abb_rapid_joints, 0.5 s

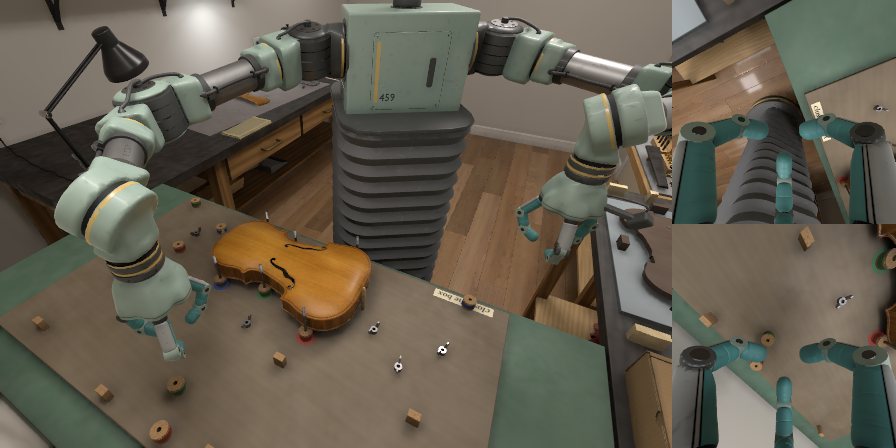R joints 78 53 -78 70 -132 108 79, 558 -441 945, 0 1 -100, 13 99 1, 40, tips 0 -29 133, 24 13 132, -24 14 133. L joints 82 44 -82 114 -133 116 5, 453 198 984, 0 0 -100, 90 -44 0, 38, tips 0 27 133, 24 -13 132, -23 -13 133. Torso joints 412. Base. Camera 869 -219 1392, -78 6 -62, 8 100 0
T_ROB_R: MoveAbsJ [77.9,53.1,-78.5,70.1,-131.8,108.1,79.3], vmax, fine, tool0;
T_ROB_R: g_MoveTo 40.0;
T_ROB_R: Set_thumb [0.0,-29.2,132.8];
T_ROB_R: Set_index [23.5,13.4,132.2];
T_ROB_R: Set_middle [-24.0,14.0,132.8];
T_ROB_L: MoveAbsJ [82.0,43.7,-81.7,113.9,-133.4,116.3,4.6], vmax, fine, tool0;
T_ROB_L: g_MoveTo 38.0;
T_ROB_L: Set_thumb [0.0,26.9,132.5];
T_ROB_L: Set_index [23.6,-13.5,132.5];
T_ROB_L: Set_middle [-23.5,-13.2,132.8];
Set_torso [412.4];
Set_base [0.0,0.0,0.0];

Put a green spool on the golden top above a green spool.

T_ROB_R: MoveAbsJ [73.3,46.0,-77.7,52.8,-129.9,99.5,70.6], vmax, fine, tool0;
T_ROB_R: g_MoveTo 40.8;
T_ROB_R: Set_thumb [0.0,-27.7,133.2];
T_ROB_R: Set_index [24.6,14.4,133.2];
T_ROB_R: Set_middle [-25.1,14.1,132.8];
T_ROB_L: MoveAbsJ [82.0,43.8,-81.7,114.0,-133.4,116.4,4.7], vmax, fine, tool0;
T_ROB_L: g_MoveTo 37.6;
T_ROB_L: Set_thumb [0.0,26.8,132.5];
T_ROB_L: Set_index [23.7,-13.5,132.4];
T_ROB_L: Set_middle [-23.7,-13.4,132.9];
